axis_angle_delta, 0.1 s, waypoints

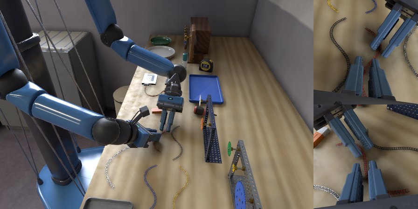R 460 -70 18, 41 69 -60, 86 -51 0, 15. L 484 -24 18, 1 -80 -60, -100 -2 0, 15. Base. Camera 637 -598 566, -25 76 -60, 95 30 -1

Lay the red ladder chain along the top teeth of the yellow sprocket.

right position: 0.0 0.0 -0.2; rotation: -0.32 0.82 0.48 0.1
left position: 0.0 0.1 -0.1; rotation: 0.47 0.24 -0.85 0.4; gripper: 1.5
base: 0.1 0.0 0.0
